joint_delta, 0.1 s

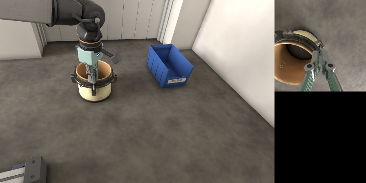R joints -21 75 247 247 0 -75 -119, 907 337 156, 0 0 -100, -63 -78 0, 5. Torso joints 142. Base. Camera 859 -141 555, 32 65 -69, 94 -32 13

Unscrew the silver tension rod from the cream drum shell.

R500501500500500499500515
